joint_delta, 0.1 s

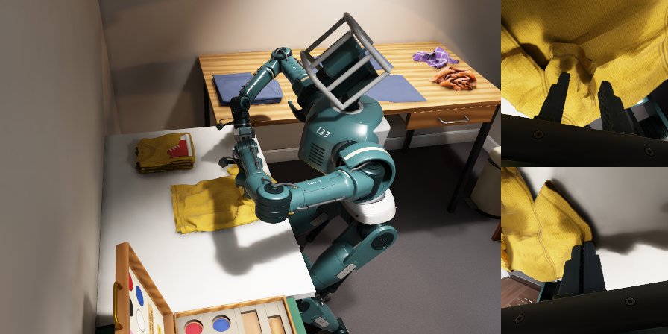R joints 107 90 -125 134 105 -55 -147, 290 -231 23, 1 55 -83, 0 -84 -55, 2. L joints 97 20 -100 115 101 -70 -128, 315 -14 55, -15 -16 -97, -61 -76 22, 35. Torso joints 301. Base. Camera 617 1120 1100, -20 -76 -63, -97 22 4

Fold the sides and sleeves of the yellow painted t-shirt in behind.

R500501500500501500499499 L533459500497502467558503 B500500500
